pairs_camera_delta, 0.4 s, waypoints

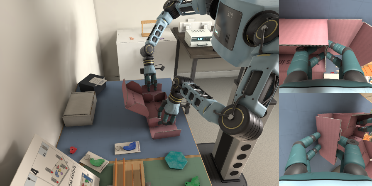R 69 -23 1122, 11 99 1, 11 0 -99, 21, tips 19 -20 131, 19 17 131, -19 17 131, -19 -20 131. L 111 139 932, -32 80 51, 16 58 -80, 0, tips 18 6 129, 19 -7 128, -19 -6 127, -19 7 127. Base. Camera 690, -2 -81 -59

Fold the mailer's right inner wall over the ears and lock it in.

R: position x=+5 y=-4 z=-52 rotation rx=+19.6 ry=-2.3 rz=+2.4 grip=-14 thumb thumb_x=+0 thumb_y=+7 thumb_z=-2 index index_x=+0 index_y=-8 index_z=-2 middle middle_x=+0 middle_y=-8 middle_z=-3 ring ring_x=+0 ring_y=+10 ring_z=-3 | L: position x=+1 y=+7 z=+4 rotation rx=+0.0 ry=+0.1 rz=-0.2 thumb thumb_x=+1 thumb_y=-12 thumb_z=-6 index index_x=+0 index_y=+15 index_z=-8 middle middle_x=+0 middle_y=+12 middle_z=-6 ring ring_x=+0 ring_y=-12 ring_z=-6 | base forward=+0 left=+0 turn_left=+0.0
